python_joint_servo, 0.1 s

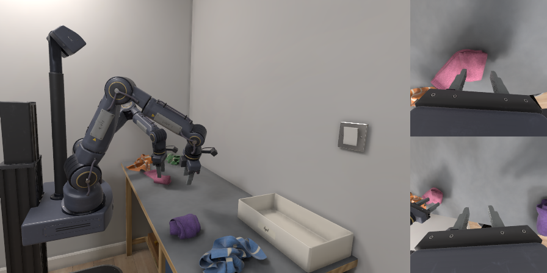R joints -13 23 -39 93 24 71 -27, 458 -268 910, 4 47 -88, -8 -88 -47, 44. L joints 6 47 47 105 -67 76 39, 444 84 831, 14 21 -97, -54 -81 -25, 55. Torso joints 409. Base. Camera 87 -1167 1231, 44 89 -14, 90 -44 4
right.servo_j([-0.231, 0.410, -0.675, 1.625, 0.420, 1.233, -0.476])
right.gripper.move(0.044)
left.servo_j([0.110, 0.818, 0.822, 1.829, -1.167, 1.329, 0.674])
left.gripper.move(0.055)
torso.move(0.409)
base.move(0.000, 0.000, 0.000)

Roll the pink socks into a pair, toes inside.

right.servo_j([-0.232, 0.409, -0.676, 1.624, 0.419, 1.234, -0.475])
left.servo_j([0.107, 0.869, 0.790, 1.860, -1.251, 1.294, 0.697])
